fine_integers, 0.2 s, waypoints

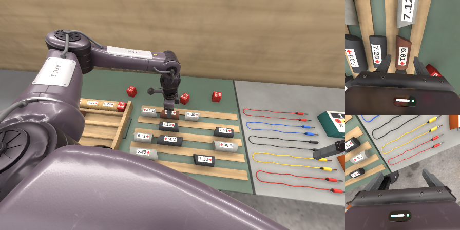R 408 -369 257, 0 0 -100, -1 -100 0, 110. L 483 220 66, 0 0 -100, 94 33 0, 63. Base. Head 26 57. Camera 118 30 653, 49 24 -84, 43 -90 0
40839,-36937,25661,-31408,120,-10,11000,48329,21999,6553,-18188,-25578,3,6290,0,0,0,4499,9939

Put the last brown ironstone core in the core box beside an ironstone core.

40879,-36965,25636,-31412,121,-7,11000,48367,22107,3294,-18268,-25521,56,6290,4,-7,-6,4494,9938
